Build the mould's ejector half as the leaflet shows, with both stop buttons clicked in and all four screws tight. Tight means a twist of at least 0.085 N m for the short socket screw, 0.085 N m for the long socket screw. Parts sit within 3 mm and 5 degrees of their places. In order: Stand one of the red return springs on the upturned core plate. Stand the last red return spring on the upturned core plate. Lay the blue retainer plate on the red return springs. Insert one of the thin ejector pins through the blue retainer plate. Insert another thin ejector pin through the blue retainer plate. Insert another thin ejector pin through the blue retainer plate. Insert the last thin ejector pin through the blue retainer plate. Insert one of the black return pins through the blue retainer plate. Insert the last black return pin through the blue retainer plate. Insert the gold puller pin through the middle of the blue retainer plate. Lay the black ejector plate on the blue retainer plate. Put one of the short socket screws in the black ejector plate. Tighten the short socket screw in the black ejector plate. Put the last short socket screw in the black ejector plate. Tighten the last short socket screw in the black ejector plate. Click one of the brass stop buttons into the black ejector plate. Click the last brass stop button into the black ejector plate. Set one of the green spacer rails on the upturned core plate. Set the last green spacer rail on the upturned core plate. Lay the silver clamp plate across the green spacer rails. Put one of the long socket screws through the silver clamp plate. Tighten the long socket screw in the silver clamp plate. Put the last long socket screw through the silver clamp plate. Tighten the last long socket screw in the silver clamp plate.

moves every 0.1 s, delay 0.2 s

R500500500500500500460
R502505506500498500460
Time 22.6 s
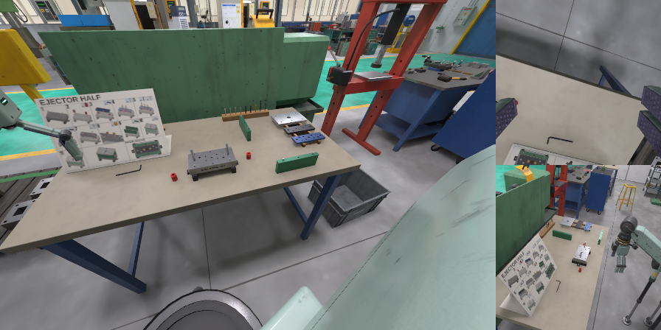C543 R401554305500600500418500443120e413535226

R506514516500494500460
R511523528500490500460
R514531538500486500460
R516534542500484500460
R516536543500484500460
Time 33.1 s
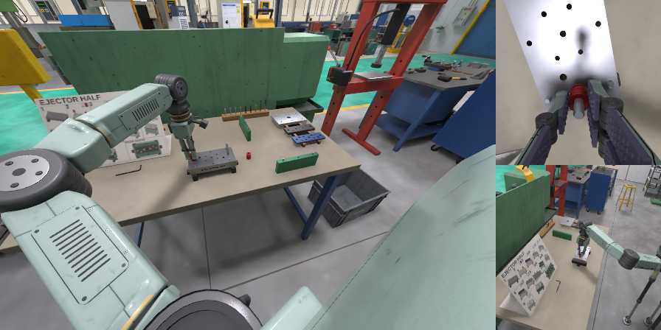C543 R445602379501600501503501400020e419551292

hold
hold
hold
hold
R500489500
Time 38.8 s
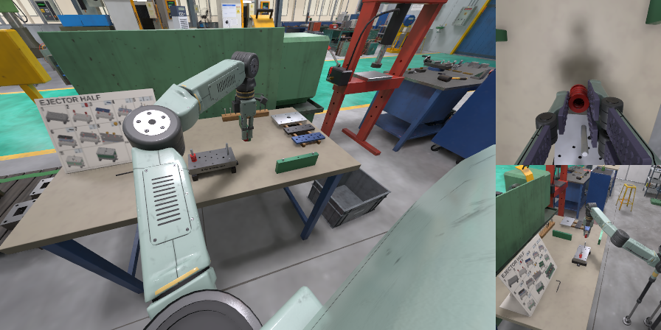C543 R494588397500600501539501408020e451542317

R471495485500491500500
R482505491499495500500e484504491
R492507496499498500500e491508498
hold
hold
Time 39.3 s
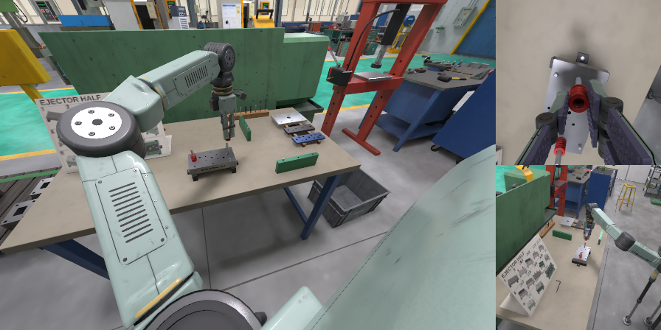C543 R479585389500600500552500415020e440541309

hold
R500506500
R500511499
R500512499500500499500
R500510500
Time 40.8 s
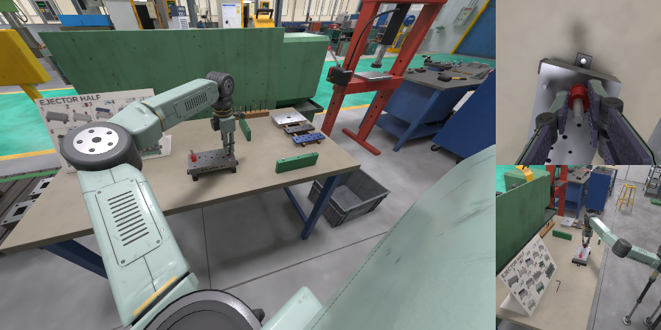C543 R478602389501600500553500415020e436548309

hold
hold
hold
R500489500
R500477500
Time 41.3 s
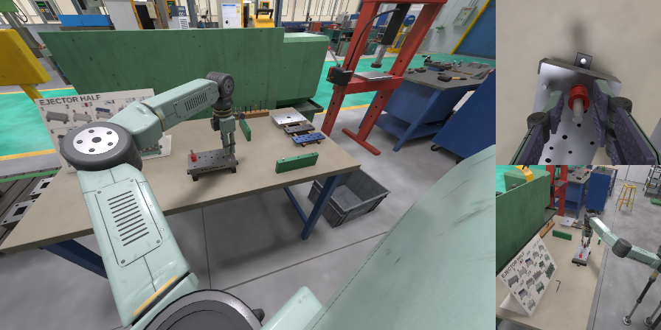C543 R478602389501600500553500415032e436548309

R500469500
R502469498500501500540
R513471490500505500500
R525475480500510501500
R534484471500515501500e498498497
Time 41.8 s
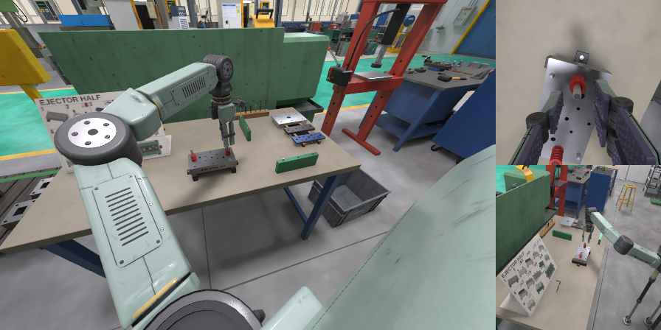C543 R480588387501600500550500414040e438542308

R539493468500519500500e496505500
R539501467499522500500e498506502
R536505470499521500500
R529509476499514500500
R520512484
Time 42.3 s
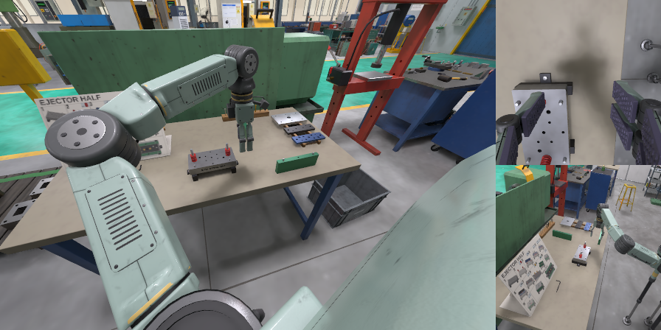C543 R499584372500600501519501402072e438542308

R510509492
hold
hold
R500500500
hold
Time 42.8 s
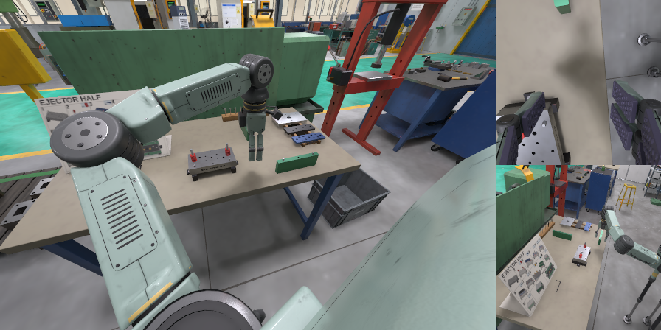C543 R505588367500600500514500401072e438542308

B501498500
B503494501
B505490502
B507486503
B509482504
B512477505
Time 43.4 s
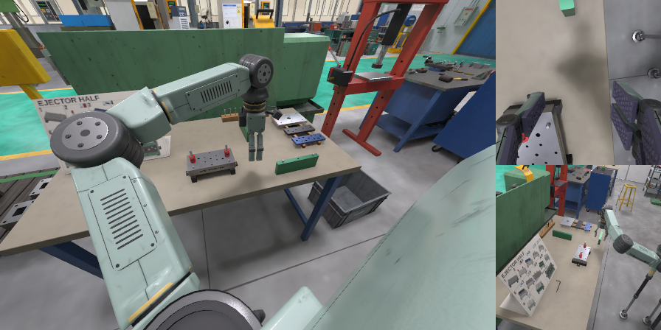C543 R505588367500600500514500401072e438542308

B514473506
B515470506
B516468506
B518465507
B519462508
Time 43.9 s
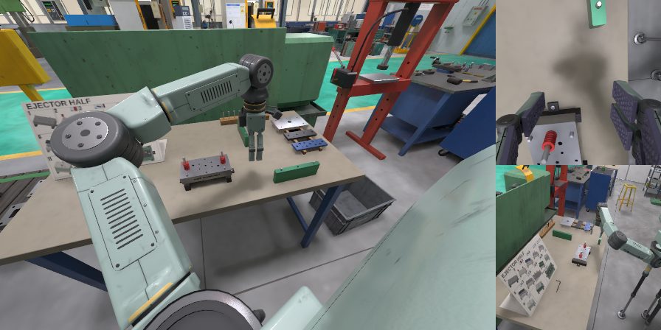C543 R505587367500600500515500401072e438543309

B520460509
B522458509
B523457509
B523456509
B523454509
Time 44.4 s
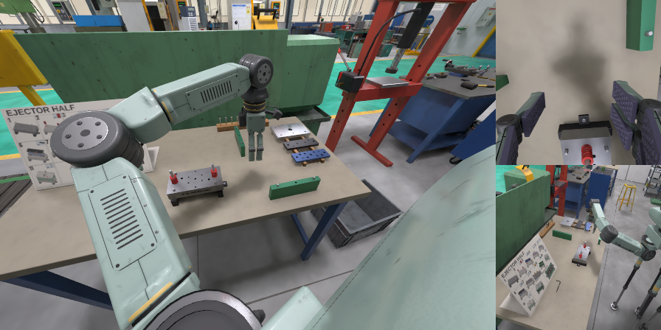C543 R505588367500600500514500401072e438542308

B523453510
B524453510
B523455509
B523455509
B522458509
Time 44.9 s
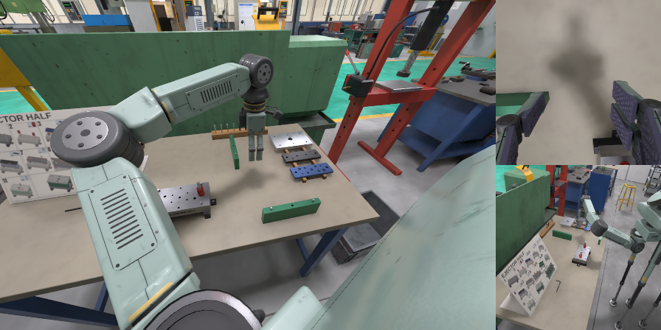C543 R505587367500600500515500401072e438542308

B522459509
B521460508
B519462508
B518464507
B516468507
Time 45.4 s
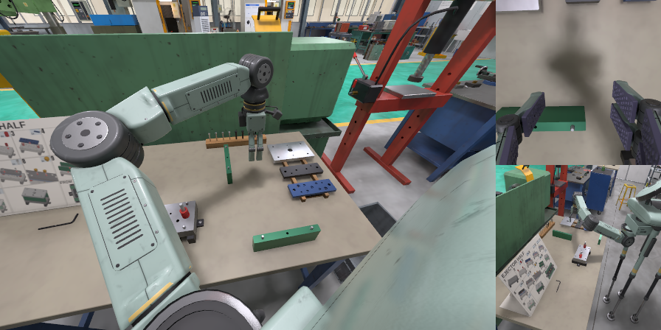C543 R505588367500600500515500401072e438542308

B515471506
B513475505
B510479504
B509482504
B507487503
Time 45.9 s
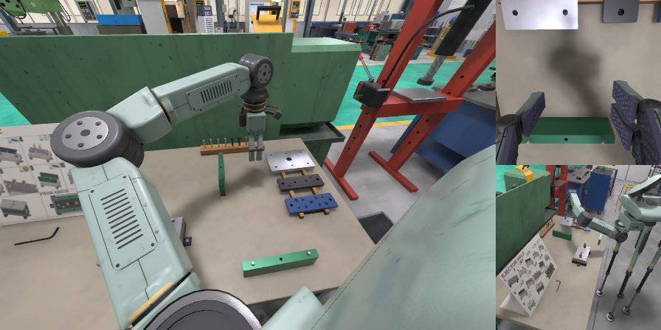C543 R505588367500600500515500401072e438542308

B505491502
B502495501
hold
hold
hold
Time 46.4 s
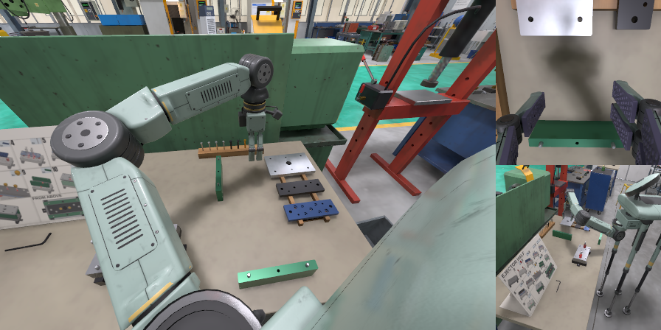C543 R505588367500600500515500401072e438543308

hold
hold
R509503492
R520507483
R531511475
R536513471e508507510
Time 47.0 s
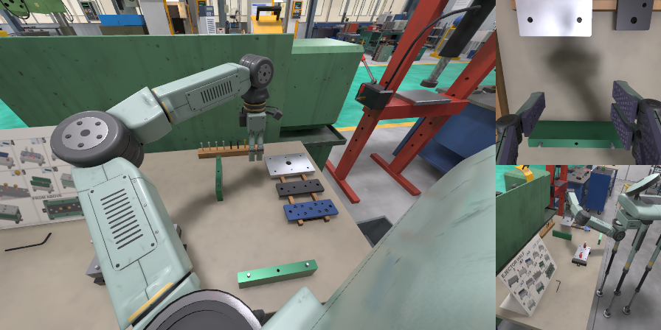C543 R507588365500600500515500401072e439542308

R539514468e510514515
R539514467e513510514
R539514467e516502512
R539514467
R539514468
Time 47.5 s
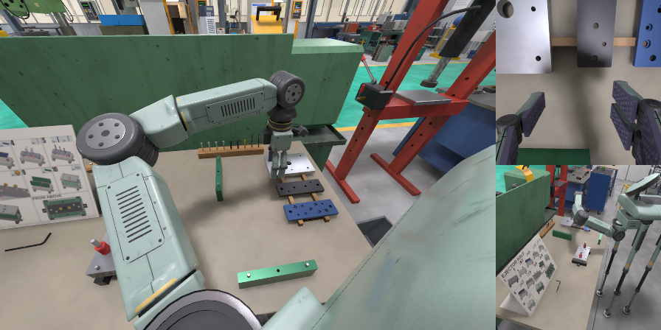C543 R526595350500600500515500401072e445545314

R537515469499499500500e524514519
R538517468e528518521
R536518470
R527517477
R518515485
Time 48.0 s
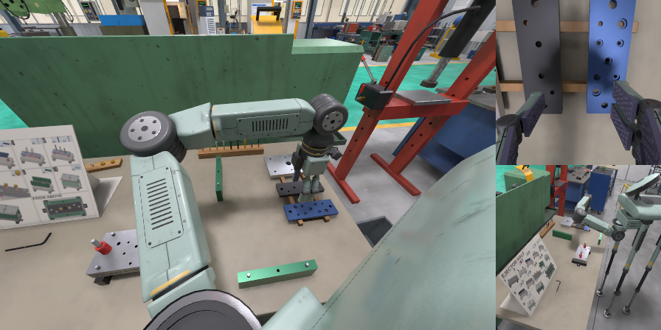C543 R546603333499600500515500401072e458549323

R508510493500500499500
hold
hold
hold
R499509500
